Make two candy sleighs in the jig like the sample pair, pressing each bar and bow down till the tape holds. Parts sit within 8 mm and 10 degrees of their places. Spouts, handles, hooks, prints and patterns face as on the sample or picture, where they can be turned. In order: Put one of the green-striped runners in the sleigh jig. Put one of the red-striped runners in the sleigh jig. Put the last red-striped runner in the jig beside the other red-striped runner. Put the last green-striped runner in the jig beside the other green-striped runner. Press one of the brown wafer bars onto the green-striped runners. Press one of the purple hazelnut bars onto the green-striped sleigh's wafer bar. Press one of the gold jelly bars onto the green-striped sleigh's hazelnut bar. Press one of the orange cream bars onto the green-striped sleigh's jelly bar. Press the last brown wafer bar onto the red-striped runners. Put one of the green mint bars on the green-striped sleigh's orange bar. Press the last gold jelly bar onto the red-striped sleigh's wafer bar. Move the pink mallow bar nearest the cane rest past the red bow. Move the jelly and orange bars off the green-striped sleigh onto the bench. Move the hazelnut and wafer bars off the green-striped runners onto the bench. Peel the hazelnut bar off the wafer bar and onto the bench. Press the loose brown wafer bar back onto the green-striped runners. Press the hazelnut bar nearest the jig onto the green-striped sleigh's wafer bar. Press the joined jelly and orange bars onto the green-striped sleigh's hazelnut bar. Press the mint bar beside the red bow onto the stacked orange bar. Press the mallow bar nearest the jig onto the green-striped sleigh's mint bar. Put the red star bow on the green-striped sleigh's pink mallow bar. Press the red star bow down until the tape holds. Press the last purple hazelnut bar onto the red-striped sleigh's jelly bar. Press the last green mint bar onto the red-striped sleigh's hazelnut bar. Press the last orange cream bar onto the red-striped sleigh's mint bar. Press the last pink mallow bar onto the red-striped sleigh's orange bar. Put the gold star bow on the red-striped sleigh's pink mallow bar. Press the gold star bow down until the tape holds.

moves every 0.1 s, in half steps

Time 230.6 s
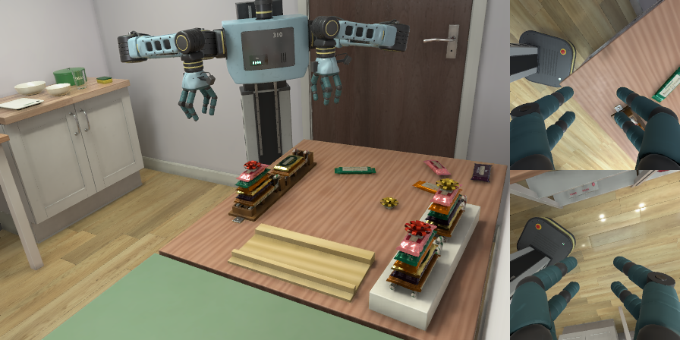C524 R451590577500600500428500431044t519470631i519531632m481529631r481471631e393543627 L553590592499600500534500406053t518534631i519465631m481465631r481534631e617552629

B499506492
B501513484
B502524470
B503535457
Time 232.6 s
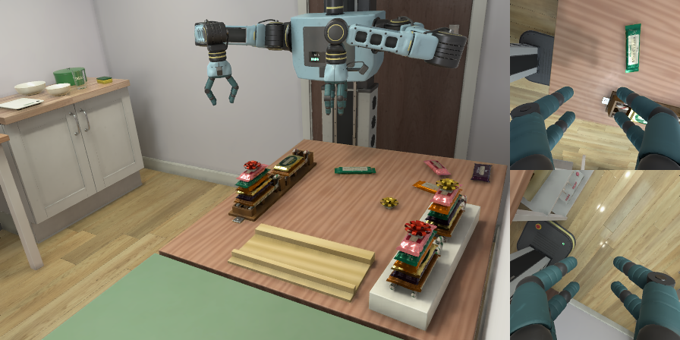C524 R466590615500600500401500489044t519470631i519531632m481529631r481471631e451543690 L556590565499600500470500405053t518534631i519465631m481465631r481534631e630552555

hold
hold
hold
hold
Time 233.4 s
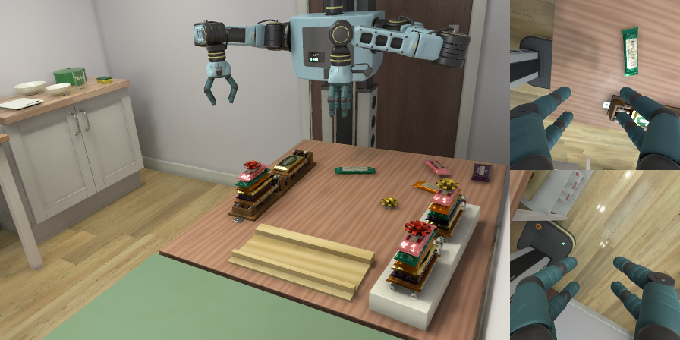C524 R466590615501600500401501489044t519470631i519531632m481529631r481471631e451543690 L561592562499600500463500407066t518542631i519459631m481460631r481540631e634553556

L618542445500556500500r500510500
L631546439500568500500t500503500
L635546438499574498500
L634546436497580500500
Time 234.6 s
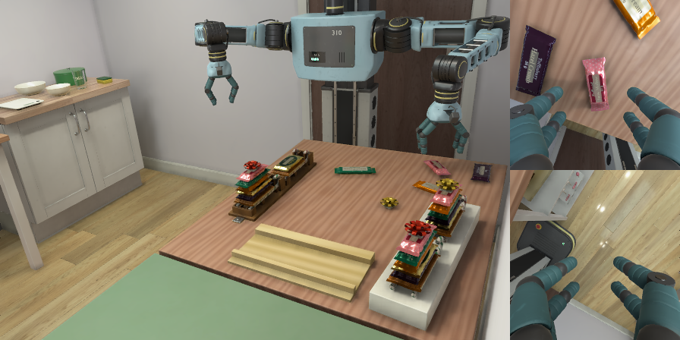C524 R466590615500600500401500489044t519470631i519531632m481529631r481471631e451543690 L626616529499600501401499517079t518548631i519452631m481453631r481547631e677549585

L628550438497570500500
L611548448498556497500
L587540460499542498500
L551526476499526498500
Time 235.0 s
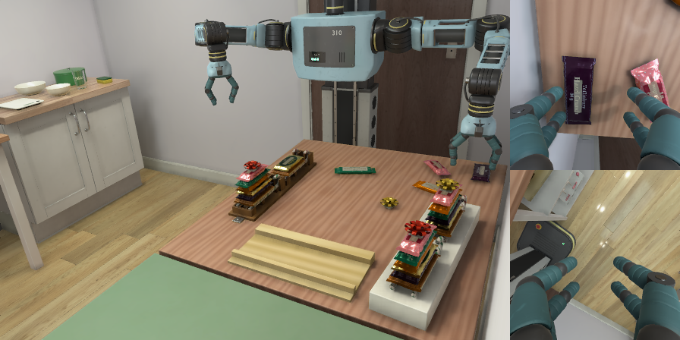C524 R466590615500600500401500489044t519470631i519531632m481529631r481471631e451543690 L643623521499600501410499544079t518548631i519452631m481453631r481547631e678549586

hold
L504502499497504500500
L500498503
hold
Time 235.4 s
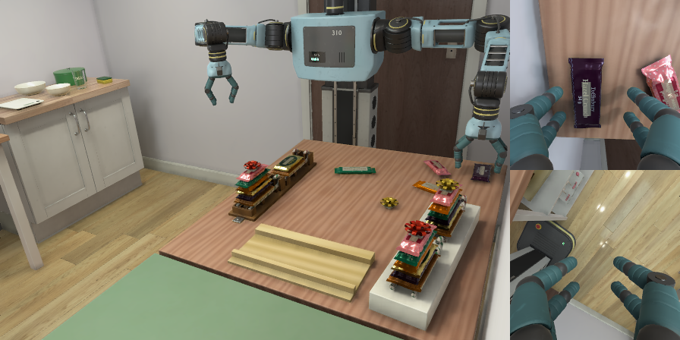C524 R466590615500600500401500489044t519470631i519531632m481529631r481471631e451543690 L646625519500600500413500549079t518548631i519452631m481453631r481547631e678549586

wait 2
L498498501
L497498502
hold
L497498502
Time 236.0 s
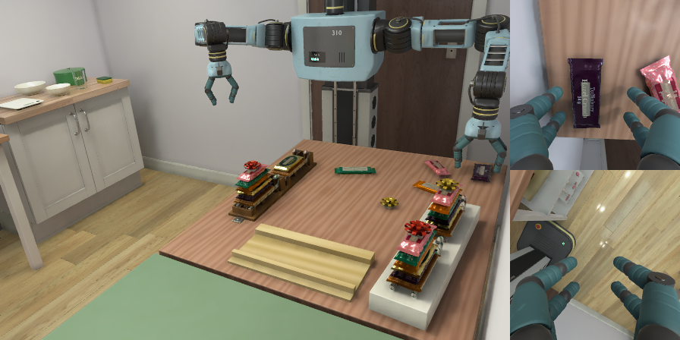C524 R466590615500600500401500489044t519470631i519531632m481529631r481471631e451543690 L645625520500600500413500549079t518548631i519452631m481453631r481547631e678549586

hold
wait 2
L503512500t500488500i500512500m500512500r500489500
L503524500499502498500t500496500i500505500m500505500r500494500
L503524500t500496500
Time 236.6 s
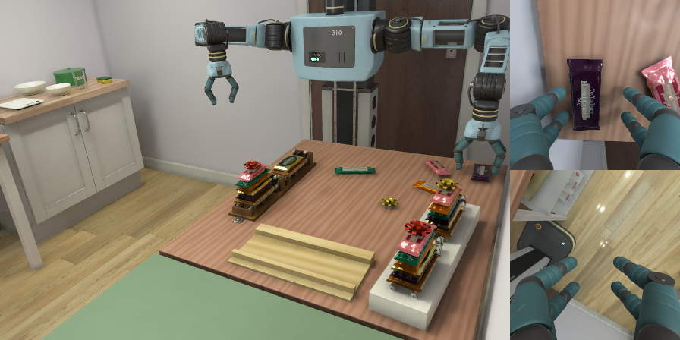C524 R466590615500600500401500489044t519470631i519531632m481529631r481471631e451543690 L645627519500600500413500549066t518541631i519458631m481458631r481542631e677549586

L501514502t500495500i500505500m500505500r500495500
L498504504t500495500r500495500
L496500505t500495500r500495500
L495498506
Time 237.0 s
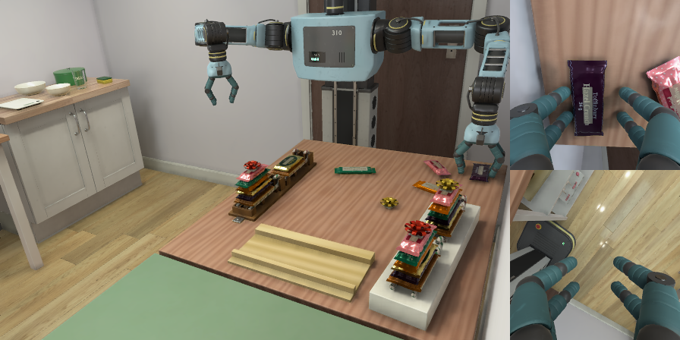C524 R466590615500600500401500489044t519470631i519531632m481529631r481471631e451543690 L645629519500600500413501550059t518537631i519462631m481462631r481537631e677550585

L493498507t500495499i500508499m500508499r500492499
L492498506t500498500i500503500m500503500r500497500
L493498505t500500501i500501500m500501500r500501500
L495498503t500502500i500498500m500498500r500503500
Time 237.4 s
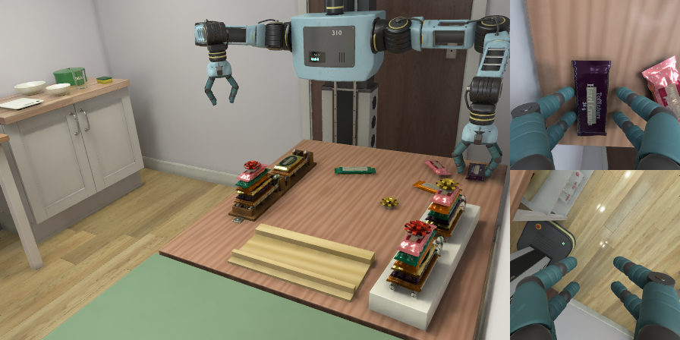C524 R466590615500600500401500489044t519470631i519531632m481529631r481471631e451543690 L644629520500600499413501550052t518535631i519466631m481466631r481533631e677550585

Lt500501500
Lr500501500
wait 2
L506504501t500495500i500505500m500505500r500495500
L512508499503500500500
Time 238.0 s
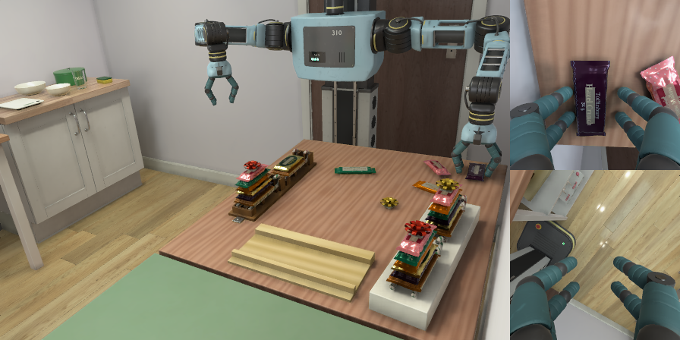C524 R466590615500600500401500489044t519470631i519531632m481529631r481471631e451543690 L644629520500600500413501550054t518535631i519465631m481465631r481535631e677550585

L512508499t500495500i500505500m500505500
Lt500495500i500505500m500505500r500495500
Lt500495500i500505500m500505500r500495500
Lt500495500
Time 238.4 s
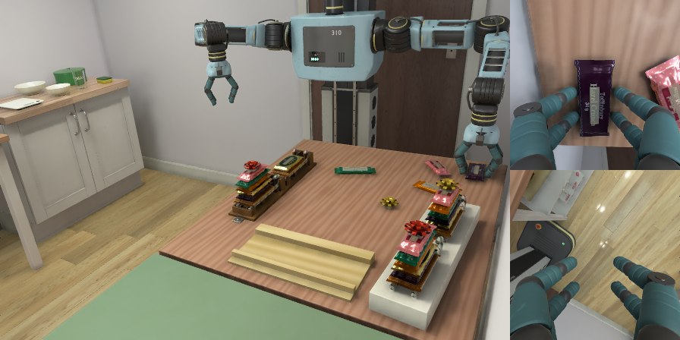C524 R466590615500600500401500489044t519470631i519531632m481529631r481471631e451543690 L645629520500600500413500550045t519531631i519470631m481470631r481529631e677550585

L503506500500498500500t500495500i500505500m500505500r500495500
L501506502t500495500m500499500r500501500
Lt500498500i500500501r500501500
Lt500497499i500505499m500505499r500495499
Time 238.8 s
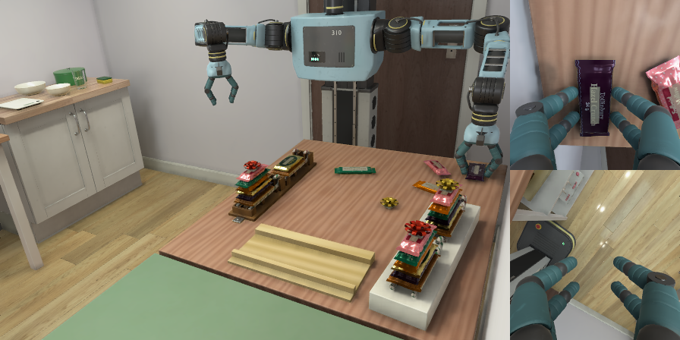C524 R466590615500600500401500489044t519470631i519531632m481529631r481471631e451543690 L645629520500600500413500549041t518528631i519471631m481471631r481529631e677550585

Lt500494499i500511498m500512498r500489498
Lt500491498i500515497m500516497r500485497
L501500502i500514497m500514497r500487497
L500492503
L495466503500496500500
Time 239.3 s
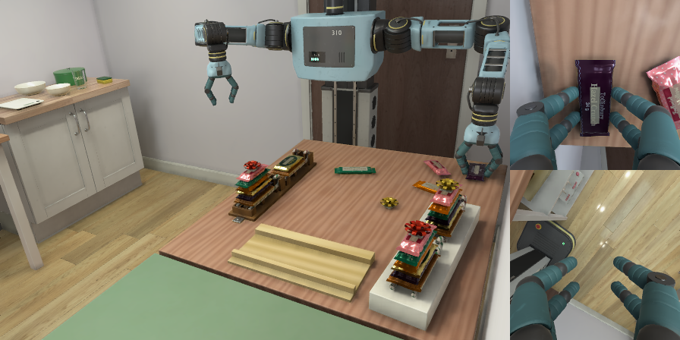C524 R466590615500600500401500489044t519470631i519531632m481529631r481471631e451543690 L645629520500600500413500549038t518527631i519473631m481473631r481527631e677550585

L481438504500488500500r500487497
L443424509500466500500
L400430515502442499500
L368448518500420500500
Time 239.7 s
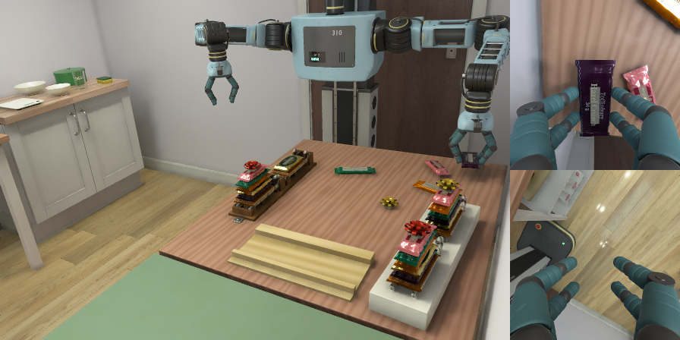C524 R466590615500600500401500489044t519470631i519531632m481529631r481471631e451543690 L638619521500600500406500535038t518527631i519473631m481473631r481527631e677549585

L354464518500408500500
L352478520500402500500e449524436
L352484520500398500500e440522432
L355488520500394500500
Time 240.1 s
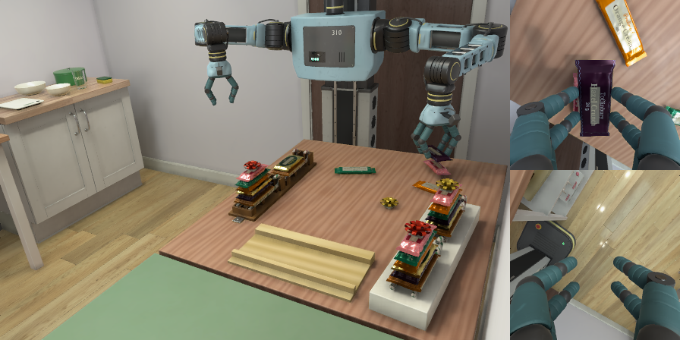C524 R466590615500600500401500489044t519470631i519531632m481529631r481471631e451543690 L616614523500600500401500489038t518527631i519473631m481473631r481527631e669553575

L357488520500392500500
L360488521500392500500
L362490520500392500500
L363490519498390501500
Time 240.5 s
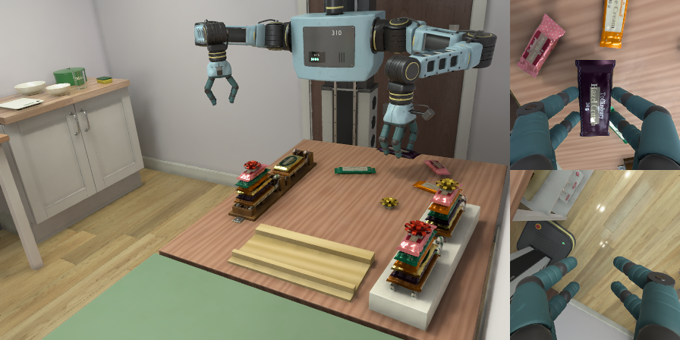C524 R466590615500600500401500489044t519470631i519531632m481529631r481471631e451543690 L590612527501600501431501428038t518527631i519473631m481473631r481527631e656557565

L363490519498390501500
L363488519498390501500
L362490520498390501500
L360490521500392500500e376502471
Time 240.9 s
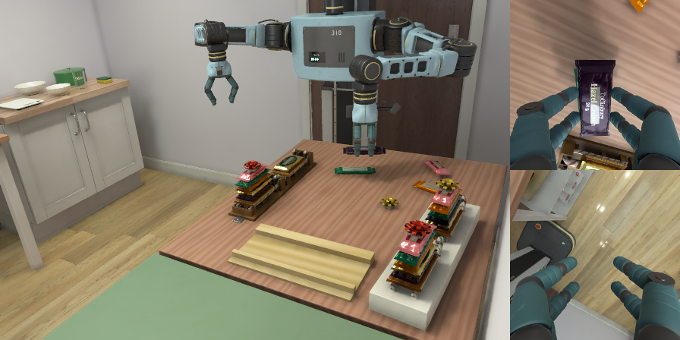C524 R466590615500600500401500489044t519470631i519531632m481529631r481471631e451543690 L566611530501600500487501401038t518527631i519473631m481473631r481527631e638560557

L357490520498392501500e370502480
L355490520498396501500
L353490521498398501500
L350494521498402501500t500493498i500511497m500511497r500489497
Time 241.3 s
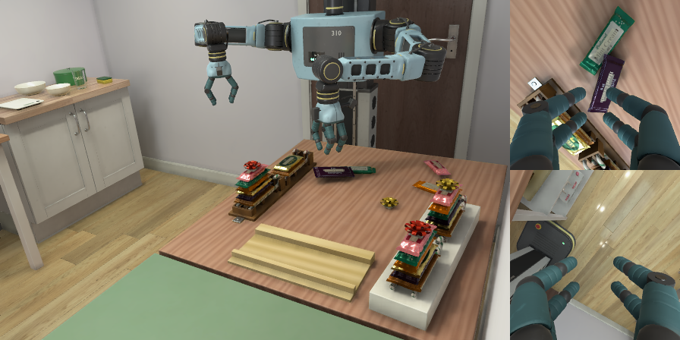C524 R466590615500600500401500489044t519470631i519531632m481529631r481471631e451543690 L542609533501600501546500411021t518520629i519483629m481483629r481517629e615560555

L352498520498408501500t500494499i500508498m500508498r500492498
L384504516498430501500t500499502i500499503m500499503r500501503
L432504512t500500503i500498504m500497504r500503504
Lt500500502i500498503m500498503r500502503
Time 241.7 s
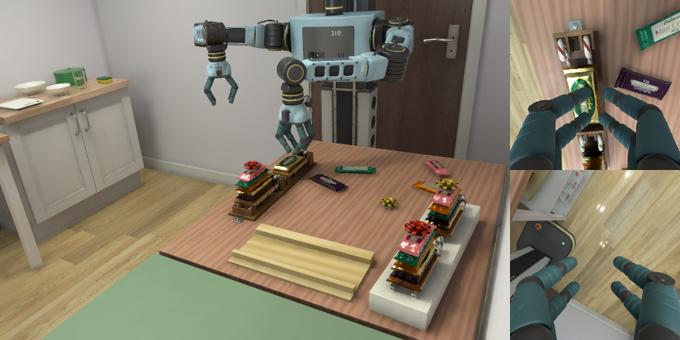C524 R466590615500600500401500489044t519470631i519531632m481529631r481471631e451543690 L521610537501600501579499438015t518517630i519486630m481486630r481514630e594559560

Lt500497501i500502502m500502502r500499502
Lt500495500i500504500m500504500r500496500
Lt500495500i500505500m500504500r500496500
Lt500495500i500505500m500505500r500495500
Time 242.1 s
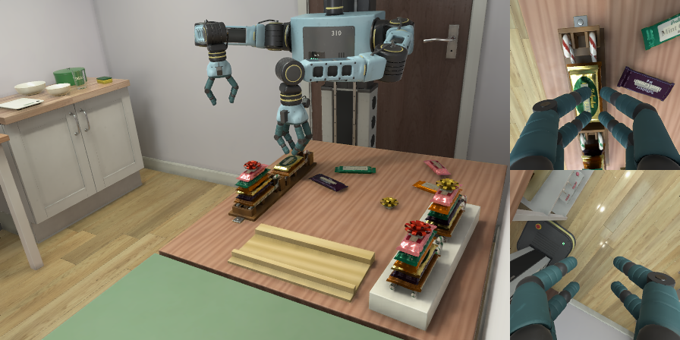C524 R466590615500600500401500489044t519470631i519531632m481529631r481471631e451543690 L521610536501600500580500440008t518513631i519489631m481488631r481512631e593559560

Lt500495500i500505500m500505500r500495500
Lt500495500i500505500m500505500r500496500
L506498498500506500500t500509500i500490500m500490500r500509500
L519500489500524500500t500522500i500477500m500477500r500523500
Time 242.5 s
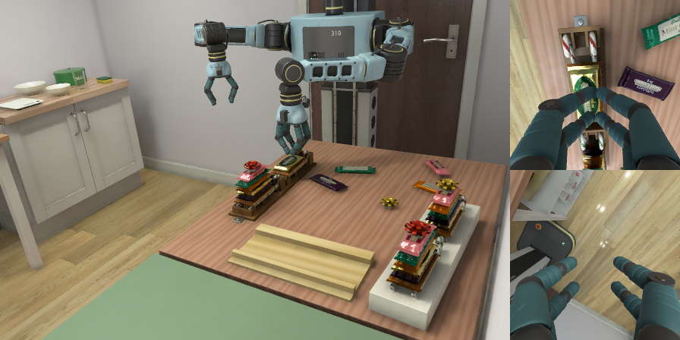C524 R466590615500600500401500489044t519470631i519531632m481529631r481471631e451543690 L521610536501600500579500439001t518509631i519492631m481492631r481509631e593559560

L534500478500548500500t500525500i500472500m500472500r500527500
L547502469500574500500t500519500
L553504465500592500500
L553508465501602502500
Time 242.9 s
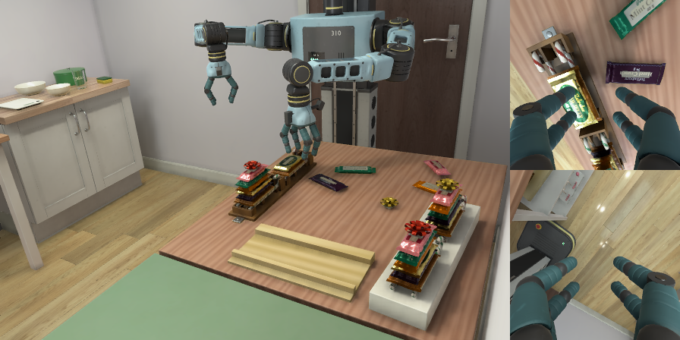C524 R466590615501600500401501489044t519470631i519531632m481529631r481471631e451543690 L525610533501600500559500419050t518533632i519467631m481467631r481533631e598559558

L550512467501606502500
L548516468500608500500
L545518470500608500500
L545524470500608500500
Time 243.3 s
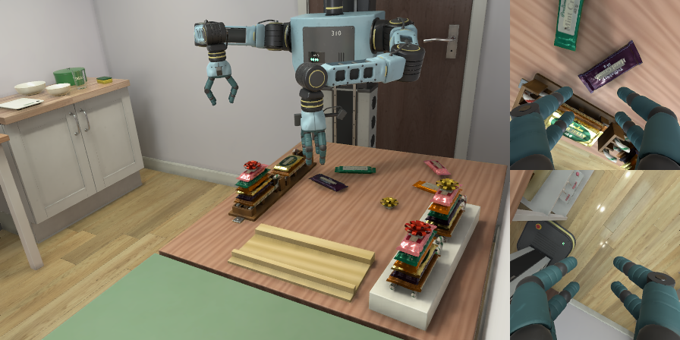C524 R466590615501600500401500489044t519470631i519531632m481529631r481471631e451543690 L534613526500600500494500400055t518535632i519464631m481464631r481535631e605559557

L542532473498608501500
L539542475498608501500
L532548480498602501500
L523548488500586500500
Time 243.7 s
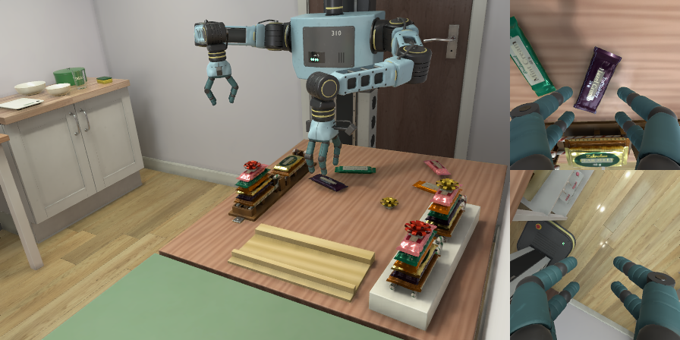C524 R466590615500600500401500489044t519470631i519531632m481529631r481471631e451543690 L540619522500600500437500422055t518535632i519464631m481464631r481536631e609561556

L516542491500566500500
L508526497500540500500
hold
hold
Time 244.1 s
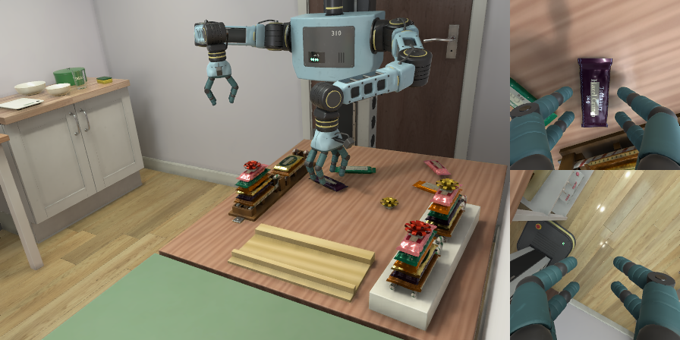C524 R466590615500600500401500489044t519470631i519531632m481529631r481471631e451543690 L542625520500600500417500444055t518535632i519464631m481464631r481536631e610563556

hold
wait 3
L506498501
hold
hold
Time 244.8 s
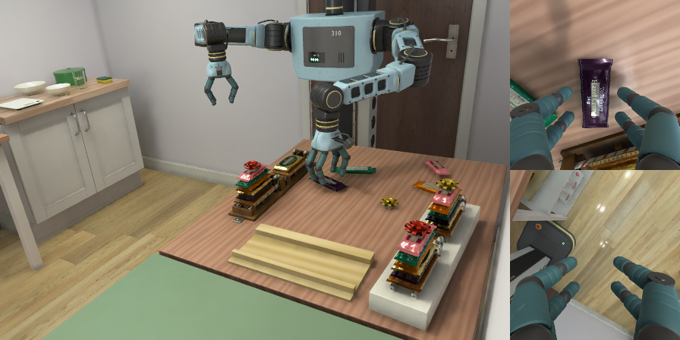C524 R466590615500600500401500489044t519470631i519531632m481529631r481471631e451543690 L542625520500600500417500444055t518535632i519464631m481464631r481536631e610563556

hold
hold
L501520502498498501500t500495500i500505500m500505500r500495500
L500536503498496501500
L500536503t500495500i500505500m500505500r500495500
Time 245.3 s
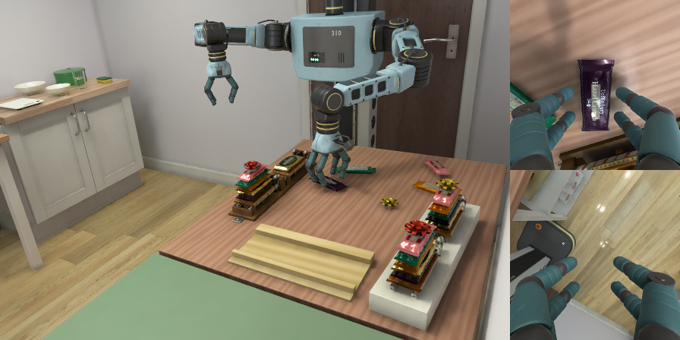C524 R466590615500600500401500489044t519470631i519531632m481529631r481471631e451543690 L542627520500600500418500443049t518532632i519467631m481467631r481533631e610564557

L501522502500496500500t500494500i500505500m500505500r500495500
Lt500494500i500505500m500505500r500495500
Lr500495500
L503510500500500500500t500494500i500505500m500505500r500495500
